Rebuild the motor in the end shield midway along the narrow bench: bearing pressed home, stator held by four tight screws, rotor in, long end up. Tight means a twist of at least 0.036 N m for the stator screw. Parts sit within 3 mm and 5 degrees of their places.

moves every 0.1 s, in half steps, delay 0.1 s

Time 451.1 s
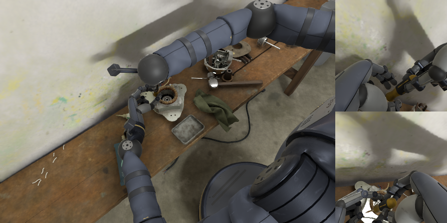C558 R484653369498600503503498600014t515531624i524560625m506560625r490543556l478542551e555601380 L482663369571506571571503429022t515472624i524435626m506435626r490460567l478461560e495656244

Rt503510498 Lt500495500i500506500m500505500
Lt501500500i500505500m500505500
Lt500501500i500506500m500505500
Lt500498500i500501500m500501500
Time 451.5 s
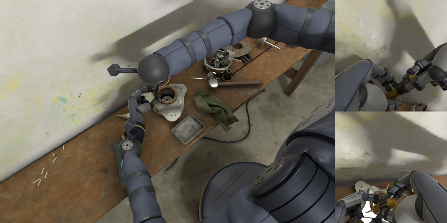C558 R484653369498600503503498600014t515531624i524560625m506560625r490543556l478542551e555601380 L482663369571506571571503429016t515471625i524440626m506439626r490460567l478461560e495656244

Lt500492498i499502499m500502499r500500499
Lt501487497i499503498m500503498r500500497l501499498
Lt501486496i499506498m500505497
Li499506498r500500497l501499497
Li499507498r500500497
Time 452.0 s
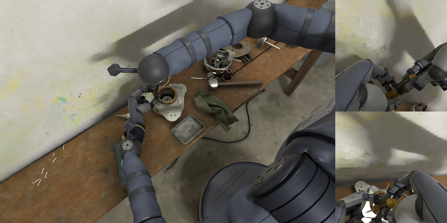C558 R484653369498600502503498600014t516531624i524561625m506560625r490543556l478542551e555601380 L483663369571506571570503429014t515469624i524440625m506440625r490460563l479460557e495656244

Rt501507498i499495498m500498499 Lm500506498r500500497l500500498
Lr500500497l500500498
Rr500500501
Rt501505499i499496499m500498500 Lr500499497l500499498
Rt500501500i500499500m500499500r499500500
Rt500499500i500501500m500501500r500500499 Lr500499497l500499498
Rt500498500i500502500m500502500
Rt500497500i500504500m500504500 Lr500499498l500499498
